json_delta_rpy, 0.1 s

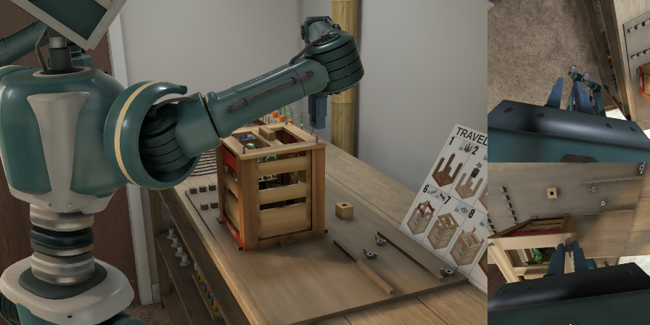R 513 -255 301, 0 0 -100, -42 -91 0, 16. L 315 380 328, 0 -1 -100, 30 -96 0, 22. Base. Camera -556 -861 638, 75 58 -33, 60 -80 -4

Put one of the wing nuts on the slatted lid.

{"right": {"position": {"x": -0.7, "y": 0.7, "z": -6.1}, "grip": 0.00}}
